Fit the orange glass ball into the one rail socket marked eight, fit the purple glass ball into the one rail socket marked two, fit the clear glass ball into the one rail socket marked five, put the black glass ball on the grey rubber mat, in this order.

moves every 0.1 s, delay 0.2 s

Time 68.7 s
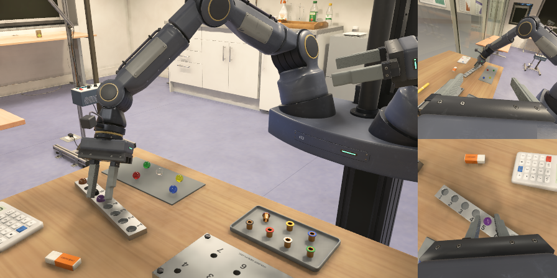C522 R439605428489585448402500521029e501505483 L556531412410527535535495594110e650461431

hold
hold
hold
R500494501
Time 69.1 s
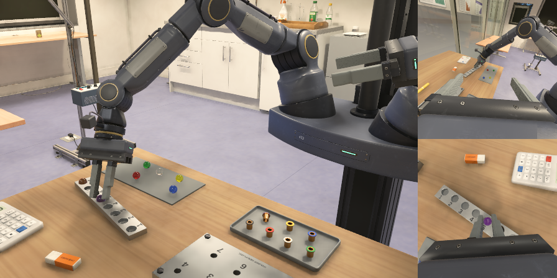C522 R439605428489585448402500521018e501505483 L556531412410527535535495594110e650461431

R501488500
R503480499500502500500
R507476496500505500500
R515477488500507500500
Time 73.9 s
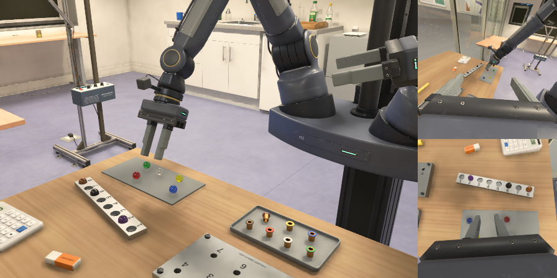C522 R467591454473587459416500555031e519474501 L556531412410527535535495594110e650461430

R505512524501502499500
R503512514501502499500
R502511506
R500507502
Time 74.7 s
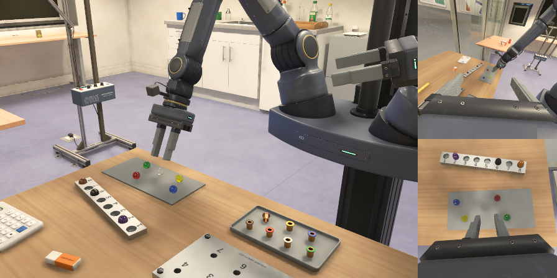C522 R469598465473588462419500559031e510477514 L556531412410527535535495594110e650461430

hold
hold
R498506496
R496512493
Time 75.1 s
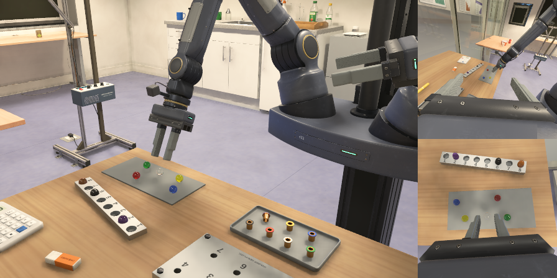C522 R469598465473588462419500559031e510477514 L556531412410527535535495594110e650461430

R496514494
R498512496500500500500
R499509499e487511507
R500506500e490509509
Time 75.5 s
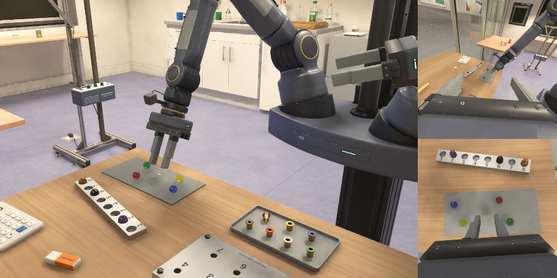C522 R468603462473589462419500559031e505481515 L556531412410527535535495594110e650461430

Re494505506
hold
hold
R501500500500500500469
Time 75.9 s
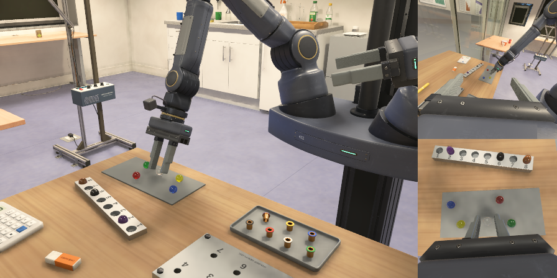C522 R467605462473589462419500559031e501485518 L556531412410527535535496594110e650461430

hold
hold
hold
hold
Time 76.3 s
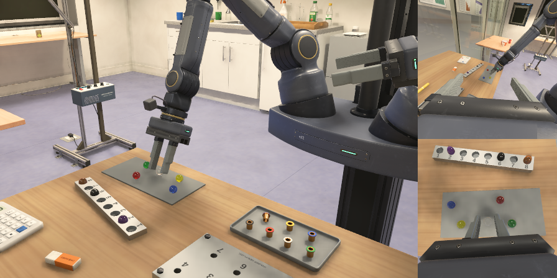C522 R467606462473589462419500559031e501485517 L556531412410527535535495594110e650461430

hold
hold
hold
R501494501
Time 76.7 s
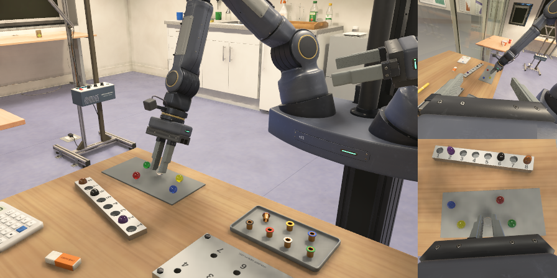C522 R467605462473589462419500559018e501485517 L556531412410527535535495594110e650461430

R501488501
R499482499500498500500e528481468
R496479495499495501500e532482462
R489477488499493501500e527489465
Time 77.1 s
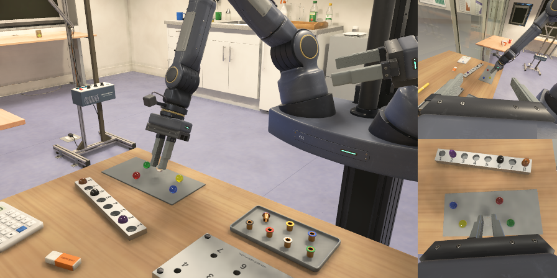C522 R467601462473589462418501558018e507480511 L556531412410527534535495594110e650461430

R482479481499492501500e517497471
R476484475499491501500
R472491471499491501500
R469496469498491501500
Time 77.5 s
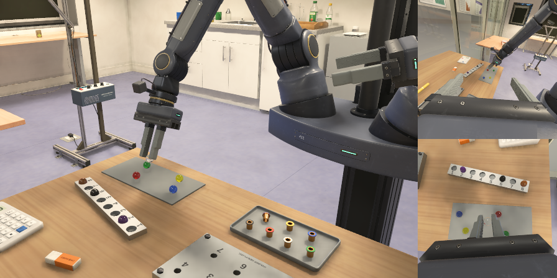C522 R460592453477587457412500548018e516478497 L556531412410527534535495594110e650461430

R469500469498491501500
R472503471498491501500
R477505474498491501500
R483507480498492501500
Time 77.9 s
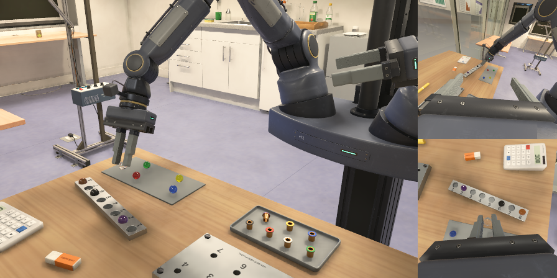C522 R446592439483587453406500534018e510488488 L556531412410527534535495594110e650461430

R487509484498492501500
R493509490498494501500
R497507495499496501500
R499504498499497501500
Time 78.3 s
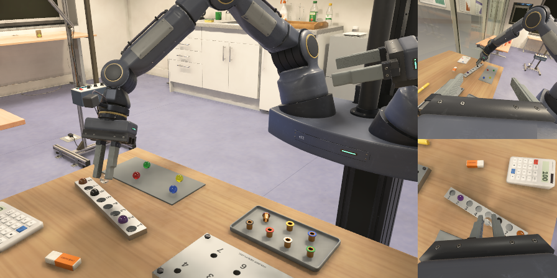C522 R441597432488585449403500523018e505498485 L556531412410527534535495594110e650461430

R500502500
hold
hold
hold
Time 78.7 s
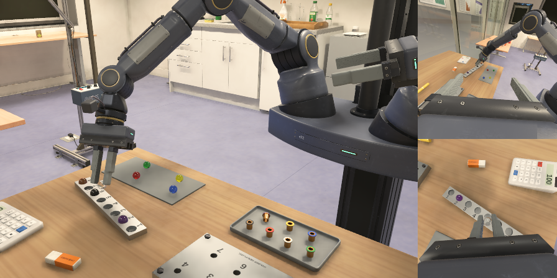C522 R440598431489585448402500521018e503499485 L556531412410527535535495594110e650461430

hold
hold
R500506496
R499512493
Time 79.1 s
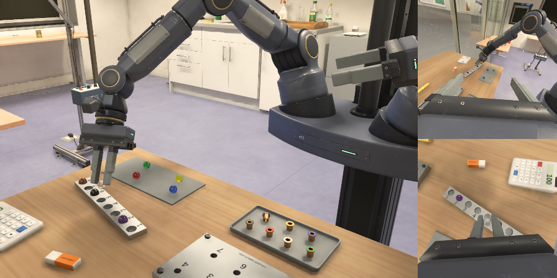C522 R440598431489585448402500521018e503499485 L556531412410527535535495594110e650461430

R499513493
R500511496
R500509499
R500507500
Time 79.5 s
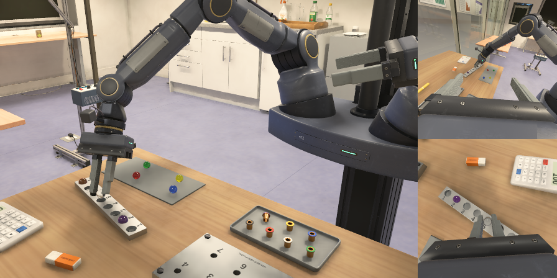C522 R440603428489585448402500521018e502504483 L556531412410527535535495594110e650461430

hold
R501500501
hold
hold
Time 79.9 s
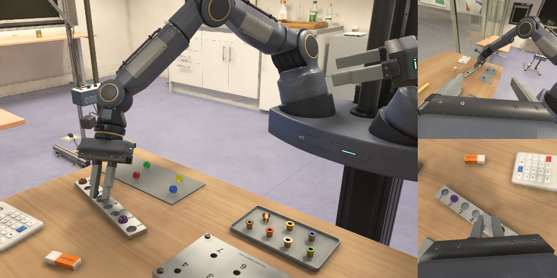C522 R439605428489585448402500521018e501505483 L556531412410527535535495594110e650461430

R501500501500499499513
hold
R501500500500500500500
hold
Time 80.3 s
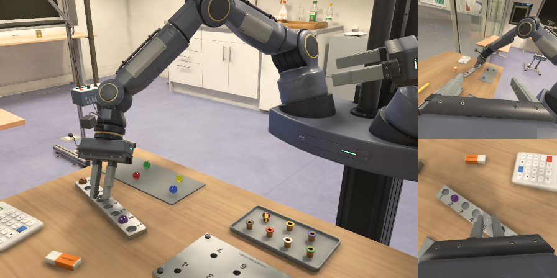C522 R440605428490585448402500520018e501506483 L556531412410527535535495594110e650461430

hold
hold
R500498501
hold
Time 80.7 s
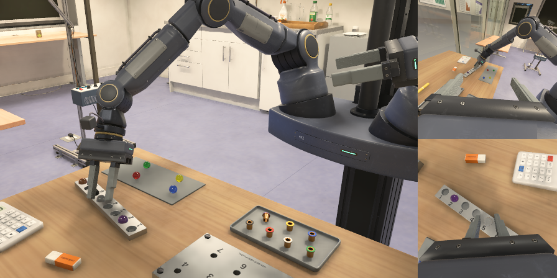C522 R440606428490585448402500520031e501506483 L556531412410527535535495594110e650461430

hold
hold
R501494501
R501488501
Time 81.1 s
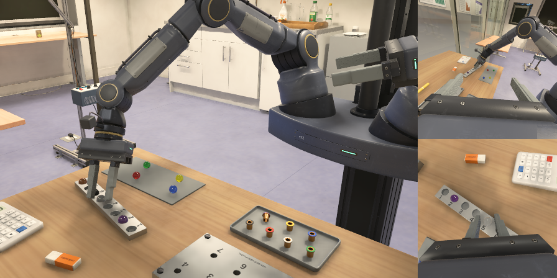C522 R439606428489585448402500520031e501506483 L556531412410527535535495594110e650461430

R500482502500497500500
R499479504501493500500
R495479513500490500500
R491483520500489500500
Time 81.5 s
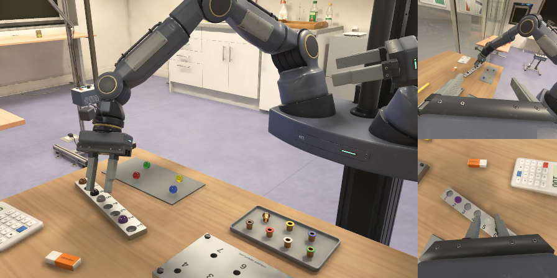C522 R439600428491585448401500517031e502503484 L556531412410527535535495594110e650461430

R489493522500489500500
R491502518500489500500
R495507511500491500500
R498507504500494500500
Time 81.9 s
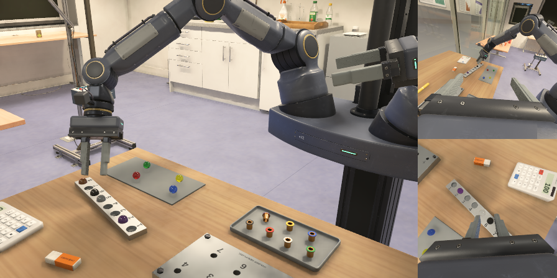C522 R435595437501585448400500498031e497504490 L556531412410527535535495594110e650461430

R501505500500496500500
R501502500
hold
hold
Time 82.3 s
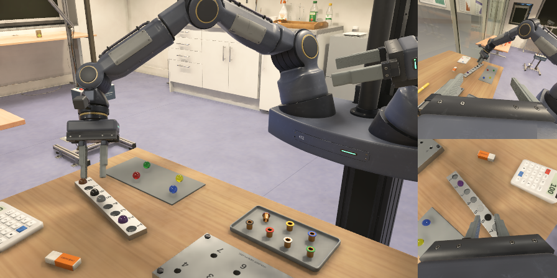C522 R434598438504585448400500491031e495507491 L556531412410527535535495594110e650461430

hold
hold
hold
R501506497
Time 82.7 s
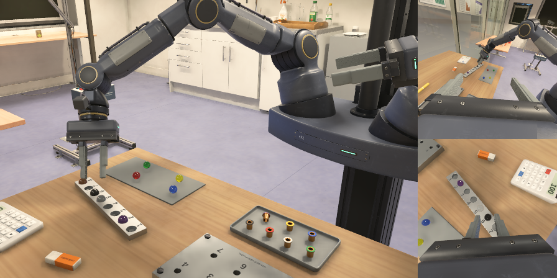C522 R434598438504585448400500491031e495507491 L556531412410527535535495594110e650461430

R501512493
R501514493
R501512496
R501509499
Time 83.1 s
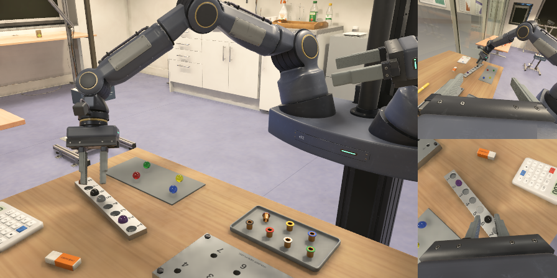C522 R434601436504585448400500491031e495510490 L556531412410527535535495594110e650461430

R500506500
R501503500
hold
hold
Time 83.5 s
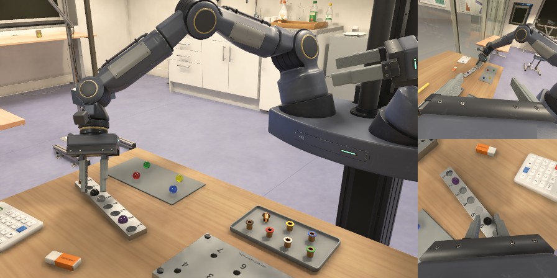C522 R434606435504585448400500492031e494513489 L556531412410527535535495594110e650461430

R500499500500500500469
hold
R501499501
hold
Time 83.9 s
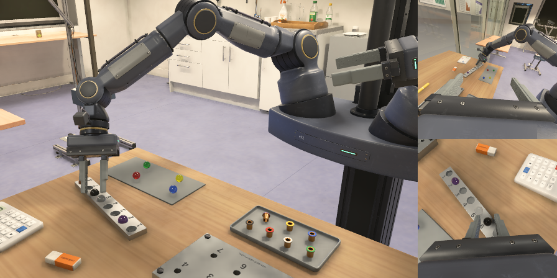C522 R434606435505585448400500491031e494513489 L556531412410527535535495594110e650461430

hold
hold
hold
hold
